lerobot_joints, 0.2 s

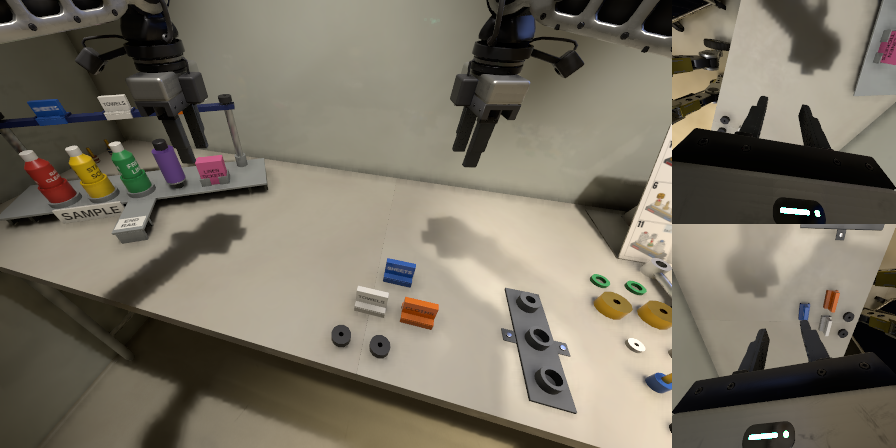R joints 110 34 -99 70 -75 97 -53, 536 -218 277, 0 0 -100, -100 2 0, 44. L joints 113 33 -107 65 -71 95 -61, 549 241 278, 0 0 -100, 100 -3 0, 44. Torso joints 456. Base. Head 0 42. Camera 124 0 486, 74 0 -67, 0 -100 0
{"right_j1.pos": 109.6, "right_j2.pos": 33.5, "right_j3.pos": -99.2, "right_j4.pos": 70.0, "right_j5.pos": -75.1, "right_j6.pos": 97.3, "right_j7.pos": -52.5, "right_grip.pos": 40, "left_j1.pos": 113.0, "left_j2.pos": 33.1, "left_j3.pos": -106.8, "left_j4.pos": 65.3, "left_j5.pos": -71.2, "left_j6.pos": 94.6, "left_j7.pos": -61.3, "left_grip.pos": 40, "t1.pos": 456.2, "forward.pos": 0.0, "left.pos": 0.0, "turn_left.pos": 0.0, "pan.pos": -0.1, "tilt.pos": 42.0}

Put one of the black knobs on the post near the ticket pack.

{"right_j1.pos": 109.6, "right_j2.pos": 33.4, "right_j3.pos": -99.2, "right_j4.pos": 69.9, "right_j5.pos": -75.1, "right_j6.pos": 97.4, "right_j7.pos": -52.4, "right_grip.pos": 40, "left_j1.pos": 113.0, "left_j2.pos": 33.3, "left_j3.pos": -106.7, "left_j4.pos": 65.4, "left_j5.pos": -71.2, "left_j6.pos": 94.5, "left_j7.pos": -61.4, "left_grip.pos": 40, "t1.pos": 456.2, "forward.pos": 0.0, "left.pos": 0.0, "turn_left.pos": -1.9, "pan.pos": -0.1, "tilt.pos": 42.0}
